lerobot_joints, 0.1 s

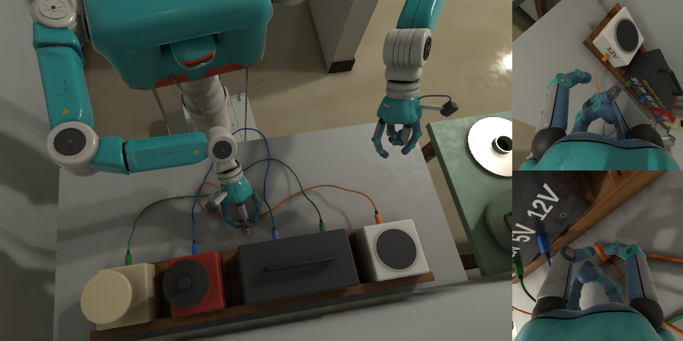R joints 91 22 -81 91 41 -78 -90, 571 27 30, 70 7 -71, -71 -5 -71, 0, tips 0 -13 123, 20 0 123, 0 -17 79, -20 0 123. L joints 103 96 -86 117 -99 56 46, 538 377 188, 66 -6 -75, 75 -5 66, 0, tips 0 -18 96, 21 0 123, 0 16 68, -21 0 123. Torso joints 292. Base. Camera 724 9 840, -32 9 -94, 26 97 1
{"right_j1.pos": 91.4, "right_j2.pos": 22.1, "right_j3.pos": -80.5, "right_j4.pos": 90.8, "right_j5.pos": 41.1, "right_j6.pos": -78.3, "right_j7.pos": -89.5, "right_grip.pos": 0, "right_thumb_x.pos": 0.0, "right_thumb_y.pos": -13.4, "right_thumb_z.pos": 123.1, "right_index_x.pos": 19.9, "right_index_y.pos": 0.0, "right_index_z.pos": 123.1, "right_middle_x.pos": 0.0, "right_middle_y.pos": -16.9, "right_middle_z.pos": 79.1, "right_ring_x.pos": -19.9, "right_ring_y.pos": 0.0, "right_ring_z.pos": 123.0, "left_j1.pos": 102.6, "left_j2.pos": 96.2, "left_j3.pos": -85.6, "left_j4.pos": 116.7, "left_j5.pos": -98.6, "left_j6.pos": 55.9, "left_j7.pos": 45.9, "left_grip.pos": 0, "left_thumb_x.pos": 0.0, "left_thumb_y.pos": -17.5, "left_thumb_z.pos": 95.9, "left_index_x.pos": 21.5, "left_index_y.pos": 0.0, "left_index_z.pos": 123.1, "left_middle_x.pos": 0.0, "left_middle_y.pos": 16.3, "left_middle_z.pos": 68.0, "left_ring_x.pos": -21.4, "left_ring_y.pos": 0.0, "left_ring_z.pos": 123.3, "t1.pos": 291.8, "forward.pos": 0.0, "left.pos": 0.0, "turn_left.pos": 0.0}

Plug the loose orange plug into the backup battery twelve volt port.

{"right_j1.pos": 90.7, "right_j2.pos": 22.2, "right_j3.pos": -81.4, "right_j4.pos": 91.0, "right_j5.pos": 39.7, "right_j6.pos": -76.9, "right_j7.pos": -89.8, "right_grip.pos": 0, "right_thumb_x.pos": 0.0, "right_thumb_y.pos": -13.5, "right_thumb_z.pos": 123.1, "right_index_x.pos": 20.2, "right_index_y.pos": 0.0, "right_index_z.pos": 123.2, "right_middle_x.pos": 0.0, "right_middle_y.pos": -17.1, "right_middle_z.pos": 78.2, "right_ring_x.pos": -20.0, "right_ring_y.pos": 0.0, "right_ring_z.pos": 123.0, "left_j1.pos": 102.6, "left_j2.pos": 96.2, "left_j3.pos": -85.6, "left_j4.pos": 116.7, "left_j5.pos": -98.6, "left_j6.pos": 55.9, "left_j7.pos": 45.9, "left_grip.pos": 0, "left_thumb_x.pos": 0.0, "left_thumb_y.pos": -23.1, "left_thumb_z.pos": 85.2, "left_index_x.pos": 21.7, "left_index_y.pos": 0.0, "left_index_z.pos": 123.1, "left_middle_x.pos": 0.0, "left_middle_y.pos": 16.3, "left_middle_z.pos": 76.2, "left_ring_x.pos": -21.2, "left_ring_y.pos": 0.0, "left_ring_z.pos": 123.2, "t1.pos": 291.8, "forward.pos": -0.1, "left.pos": 0.0, "turn_left.pos": 0.0}
